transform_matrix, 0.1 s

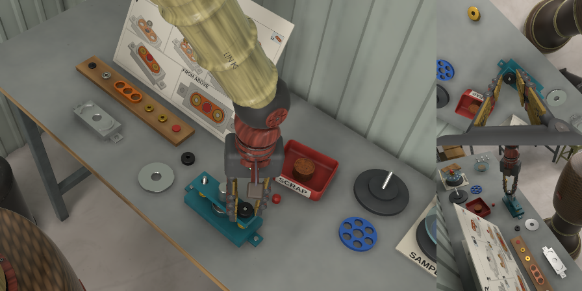R 516 -27 88, 0 0 -100, -85 53 0, 34. Camera 176 -401 867, 37 52 -77, 84 -54 4
matrix: -0.532 -0.847 0.005 0.516 -0.847 0.532 -0.001 -0.027 -0.002 -0.005 -1.000 0.088; gripper: 0.034

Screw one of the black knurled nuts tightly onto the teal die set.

matrix: -0.046 -0.999 0.004 0.516 -0.999 0.046 0.001 -0.027 -0.001 -0.004 -1.000 0.088; gripper: 0.023
